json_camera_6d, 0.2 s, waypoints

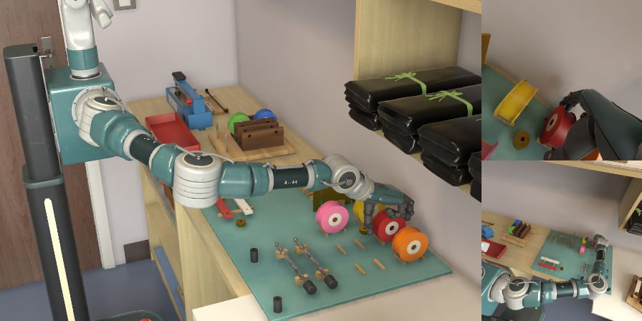R 354 148 1473, 24 85 48, 91 -37 20, 83, tips 15 -2 124, 24 96 126, 7 95 125, -10 40 66, -22 39 60. Base. Camera 833, -4 -90 -43
{"arm": {"position": [0.354, 0.148, 1.473], "rotation": [-0.342, -0.387, 0.856, 0.908, -0.369, 0.197], "gripper": 0.083, "thumb": [0.015, -0.002, 0.124], "index": [0.024, 0.096, 0.126], "middle": [0.007, 0.095, 0.125], "ring": [-0.010, 0.040, 0.066], "little": [-0.022, 0.039, 0.060]}, "base": [0.000, 0.000, 0.000]}

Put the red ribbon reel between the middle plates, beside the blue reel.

{"arm": {"position": [0.354, 0.151, 1.474], "rotation": [-0.342, -0.387, 0.856, 0.909, -0.369, 0.196], "gripper": 0.083, "thumb": [0.015, -0.001, 0.124], "index": [0.024, 0.096, 0.126], "middle": [0.006, 0.095, 0.125], "ring": [-0.010, 0.040, 0.066], "little": [-0.021, 0.039, 0.060]}, "base": [0.000, 0.000, 0.000]}
